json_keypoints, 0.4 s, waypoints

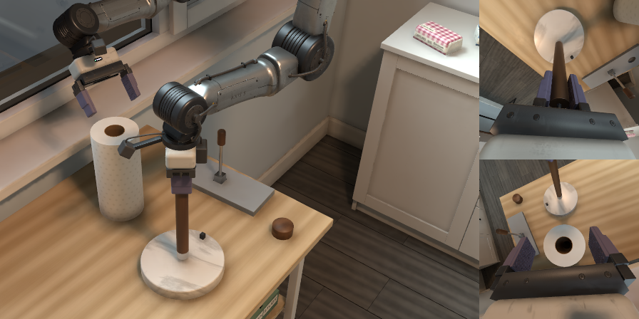R 346 -101 1081, 20 68 -71, 96 -29 0, 94. L 416 132 1027, 0 0 -100, -81 -59 0, 25. Base. Camera 1149 695 1843, -66 -40 -63, -54 84 5
{"right": {"points": [322.0, -182.3, 1165.5, 291.8, -84.5, 1080.8, 401.0, -117.3, 1080.8]}, "left": {"points": [416.6, 131.5, 1147.4, 398.0, 118.5, 1027.4, 434.8, 145.2, 1027.4]}, "base": [0.0, 0.0, 0.000]}

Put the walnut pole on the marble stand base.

{"right": {"points": [322.0, -182.3, 1165.5, 291.9, -84.5, 1080.8, 401.1, -117.2, 1080.9]}, "left": {"points": [416.8, 131.6, 1140.1, 401.3, 120.9, 1020.1, 431.6, 143.0, 1020.1]}, "base": [0.2, -0.1, 0.000]}
